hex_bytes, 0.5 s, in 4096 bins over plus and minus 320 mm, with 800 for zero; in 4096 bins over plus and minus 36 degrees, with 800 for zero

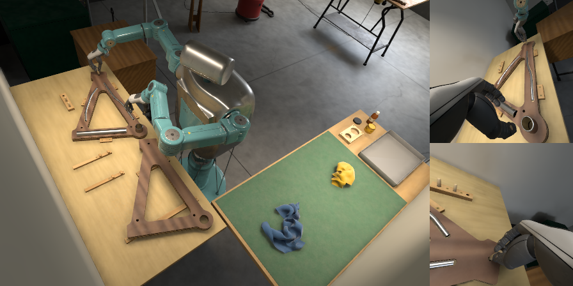R -499 1206 1372, 11 99 -8, -99 11 5, 0, tips 15 41 124, 21 57 125, 3 53 125. L -202 1103 986, 0 100 -1, 97 0 -23, 48, tips 15 -15 124, 21 -78 125, 4 -79 125. Base. Camera 1275, 13 79 60, 99 -16 0

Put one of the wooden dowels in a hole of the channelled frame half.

7F980081E8218127FBFFF8008008008008008008008008008008008008008008007E8800800800800800800800800800800800800
